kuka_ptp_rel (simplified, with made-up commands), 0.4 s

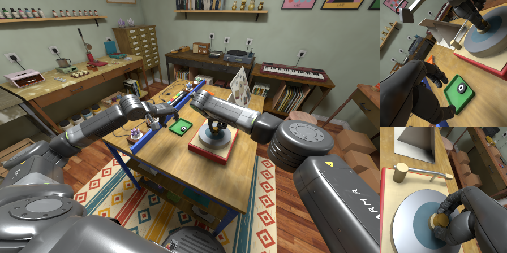R joints 88 -12 -94 54 55 -98 108, 544 72 129, 0 0 -100, 72 -69 0, 22, tips 15 28 124, 24 65 125, 6 66 125, -10 40 66, -21 39 59. L joints 35 65 -30 118 56 -57 9, 477 291 163, 31 5 -95, -83 50 -25, 44, tips 15 -17 124, 24 -77 125, 6 -76 125, -10 -40 66, -21 -39 60. Torso joints 329. Base. Camera 58 32 578, 69 25 -68, 34 -94 0

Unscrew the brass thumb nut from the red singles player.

R: PTP_REL {A1 0.70, A2 15.96, A3 -0.70, A4 19.92, A5 0.11, A6 25.93, A7 -34.11}
R: GRIP(5.5)
R: SET_thumb({thumb_x 0.6, thumb_y 7.1, thumb_z -2.5})
R: SET_index({index_x -0.3, index_y -5.0, index_z -0.7})
R: SET_middle({middle_x 0.0, middle_y -3.9, middle_z -0.7})
R: SET_ring({ring_x 0.0, ring_y 0.0, ring_z -3.7})
R: SET_little({little_x 1.0, little_y 1.0, little_z -3.2})
L: PTP_REL {A1 -0.02, A2 0.02, A3 0.01, A4 -0.09, A5 0.08, A6 0.08, A7 -0.09}
L: GRIP(44.4)
